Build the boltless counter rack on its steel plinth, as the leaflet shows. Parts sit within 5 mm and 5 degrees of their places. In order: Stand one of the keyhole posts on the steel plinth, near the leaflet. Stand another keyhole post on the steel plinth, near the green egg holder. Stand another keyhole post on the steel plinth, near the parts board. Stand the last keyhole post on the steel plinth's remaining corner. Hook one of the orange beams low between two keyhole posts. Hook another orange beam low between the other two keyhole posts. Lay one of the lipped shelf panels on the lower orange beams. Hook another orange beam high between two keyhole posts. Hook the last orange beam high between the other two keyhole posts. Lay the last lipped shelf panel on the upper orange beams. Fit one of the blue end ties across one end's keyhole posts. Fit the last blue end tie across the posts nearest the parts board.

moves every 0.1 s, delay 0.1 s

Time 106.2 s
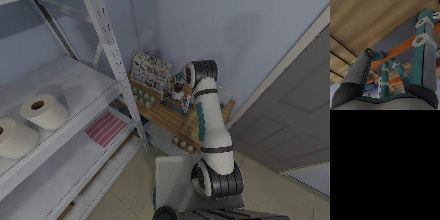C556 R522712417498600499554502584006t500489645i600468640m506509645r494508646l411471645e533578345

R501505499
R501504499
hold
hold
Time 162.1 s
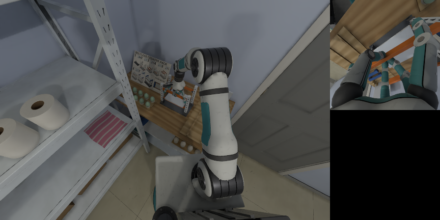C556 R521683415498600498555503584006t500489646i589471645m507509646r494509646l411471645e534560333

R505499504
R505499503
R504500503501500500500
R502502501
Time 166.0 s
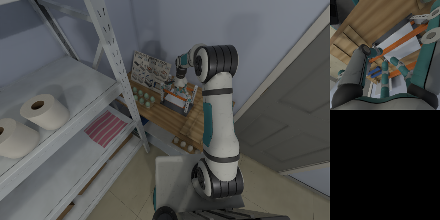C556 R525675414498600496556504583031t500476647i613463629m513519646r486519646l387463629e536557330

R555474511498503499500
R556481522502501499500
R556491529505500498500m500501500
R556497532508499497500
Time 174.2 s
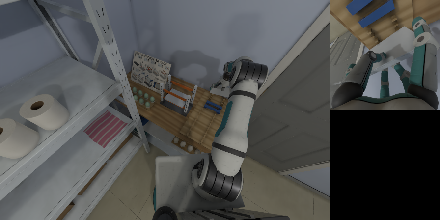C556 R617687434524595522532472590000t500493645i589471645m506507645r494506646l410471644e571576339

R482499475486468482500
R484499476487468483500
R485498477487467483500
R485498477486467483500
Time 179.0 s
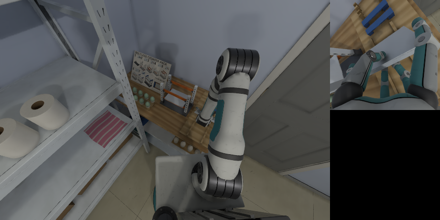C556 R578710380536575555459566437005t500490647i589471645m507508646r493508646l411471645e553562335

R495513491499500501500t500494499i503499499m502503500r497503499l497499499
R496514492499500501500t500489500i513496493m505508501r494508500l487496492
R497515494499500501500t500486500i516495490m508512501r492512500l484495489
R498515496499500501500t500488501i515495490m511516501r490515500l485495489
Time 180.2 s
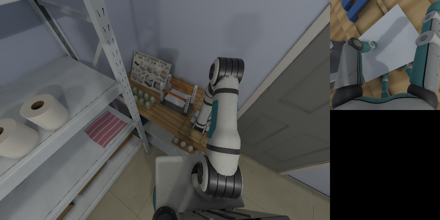C556 R574726374533580550456560433081t500457647i610464632m527538647r468544644l389464631e553574343

R499500496496500503500m507508499
R499500497495500503500m505507499l499500499
R499501497495500503500
R499501496496500503500m501504500
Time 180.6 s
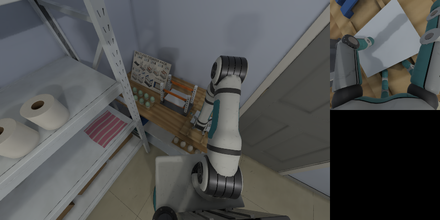C556 R573727373530585544454553429094t500447646i613463629m535546646r469543647l387463629e554572341

R499501496496500503500
R498501496496500503500m500503501
R498501496496500503500m499502501
R498500496496500503500
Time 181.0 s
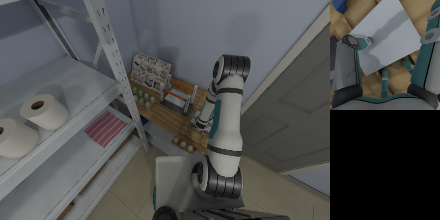C556 R572727372526588539452547426094t500447647i613463629m535547646r469543647l387463629e555570340

R499495496497500503500m498502501
R499489497498500502500m498501501
R499481497m498497500
R499477497m498495500
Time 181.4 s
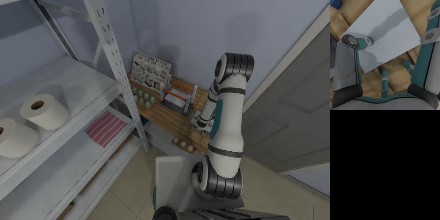C556 R572726370523591534450541424094t500447647i613463629m534548647r469543647l387463629e556567338

R499483498
hold
hold
hold
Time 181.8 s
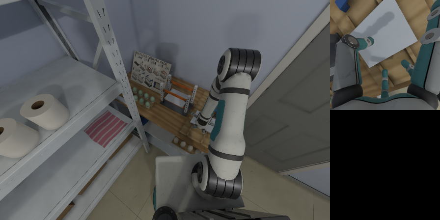C556 R571719370523591534450541424091t500447647i613463629m532544647r469543647l387463629e555561334

R503495501501509501500t500498500m501501500r499502500
R506491504503520502500t500495500m503504500r497504500
R507489506504529503500t500491500m505507500r495507500
R507488506505534504500t500489500m506508500r494509500
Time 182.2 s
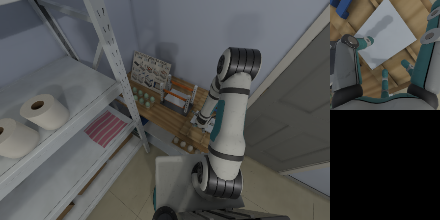C556 R572718371526591533439541432094t500445647i613463629m532545647r468544647l387463629e553560333

R507488506506537505500t500489500m507509500r493510500
R507490506506538506500t500489500m507509500r493510500
R507492505506538506500t500489500m507510499r493509500
R508494506506538506500t500489500m507509499r493509500
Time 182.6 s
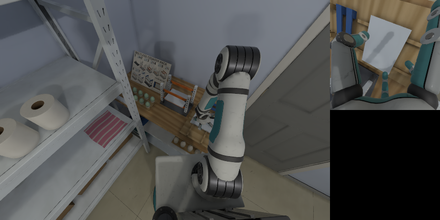C556 R575713374534591524411540476121t500431647i613463629m540555647r460555647l387463629e551558332

R507496506507538507500t500490500m507509499r493509499
R506498506507538508500t500490500m507509500r493509500
R504500505507537509500t500489500m505508501r494509500
R503501506507537509500m504506500r496506500
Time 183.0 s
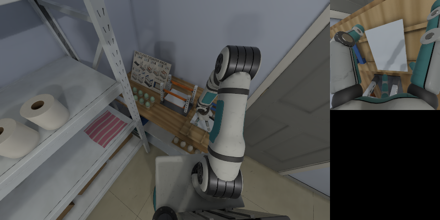C556 R578712376535592514408531525145t500419647i613463629m548565646r453565647l387463629e552558332

R503502506507537508500r498503500
R503502505507537508500
R504501504507537508500
R504500504506537508500
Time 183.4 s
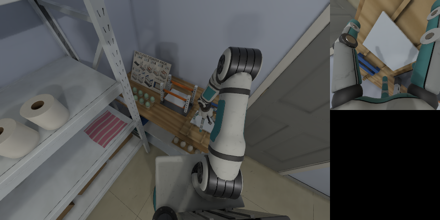C556 R579713379528596505438514578158t500410647i613463629m553572647r447573647l387463629e554560333

R504499503505537508500
R504499502505538508500
R504499503504538508500
R503499504504537509500
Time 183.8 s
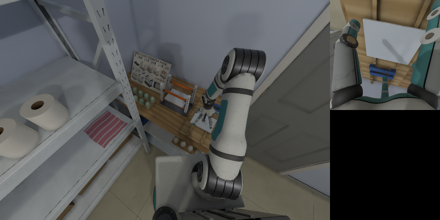C556 R580713381518598500489502599158t500410647i613463629m553572647r447573647l387463629e558561333

R502502504504536510500
R502505505503534509500
R501512504502526507500
R500517503501516505500
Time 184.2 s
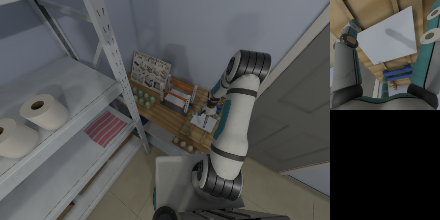C556 R581714383505600499542499591158t500410647i613463629m553572647r447573647l387463629e563564334

R500512501501508502500
hold
hold
R500499499
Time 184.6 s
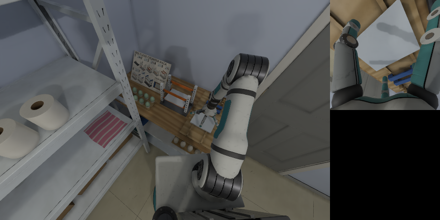C556 R580719384500600500556500583158t500410647i613463629m553572647r447573647l387463629e565567336

hold
hold
hold
R501509499500499501500
R501518499
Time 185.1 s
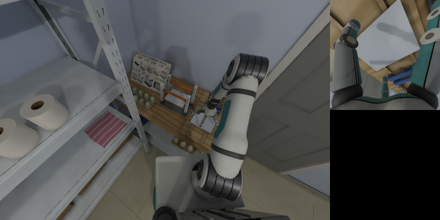C556 R581719384501600500556500583158t500410647i613463629m553572647r447573647l387463629e565567336

R501520500
R500516500
R500513499
R500511499
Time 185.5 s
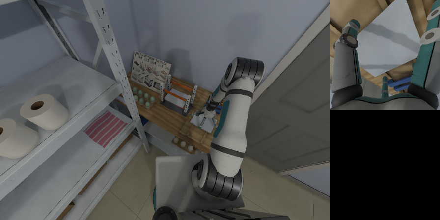C556 R581727384500600499555501584158t500410647i613463629m553572647r447573647l387463629e567574339

R500507499
hold
hold
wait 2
Rt500502500m499499500r501498500
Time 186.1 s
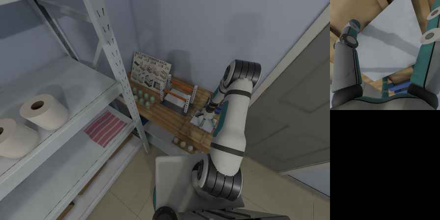C556 R581730384500600500555500584158t500412647i613463629m551571647r449571647l387463629e567576341

Rt500505500m497496500r503496500
Rt500505500r503496500
Rt500504500m497496500r503496500
Rt500503500m497496500r502497500
Rt500498500m501500500r503496500
Rt500505502i498501502m497496502r502496502l501500501
Rt500513503i495502505m494491503r505492503l506502505
R500497499t500520503i494502505m490487503r507489503
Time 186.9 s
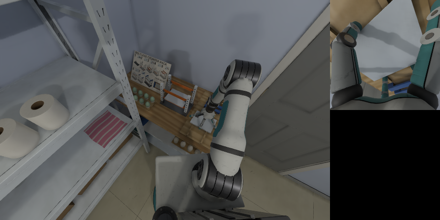C556 R581730384500600500555500584151t500415647i612464630m549567647r452567647l388463629e567576341

R500486499t500518503i494502505m492487503r508488503l506502505
R500472500i494502505m493486502r508487502l506502505
R501460502i494502505m494485502r507486502l506502505
R503454504500501500500t500517502i494502505l506502504
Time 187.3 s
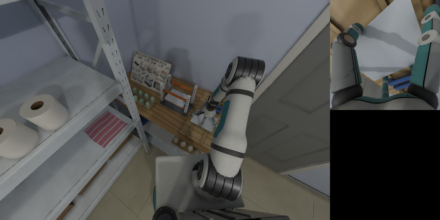C556 R581724384500600500555500584148t500417647i606466635m546567647r453566648l394466635e566572338

R505447509500503500500t500519503i494502504m495487502r505488502l506502504
R507442514500505501500t500518503r504488502l506502504
R506439517500505501500l507502504
R504439518499504501500t500519503i496501502m496487502l507502504
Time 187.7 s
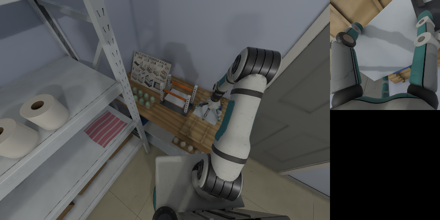C556 R583699389499600500559500581147t500416647i599468640m546565647r454565648l402468641e564559329

R500440519499504501500
R495441521i495502503m496486502r503487502l505502503
R487444524
R478450527499499500500i494502503m497486502
